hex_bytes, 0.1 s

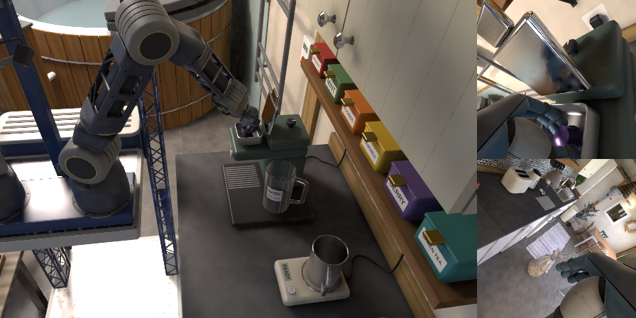R -338 380 373, 0 100 0, 15 0 -99, 81, tips 13 -10 103, 18 89 104, 3 90 105, -11 90 102. L 61 734 930, 0 100 0, -50 0 -86, 22, tips 13 -20 105, 19 -54 105, 5 -55 105, -9 -36 47. Camera 1851, 3 68 74, 100 -4 0

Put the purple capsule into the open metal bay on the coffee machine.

8008008008008008000008008008008008008008008008008008008007FF801820800800800E98800800800800800800800800800800800800
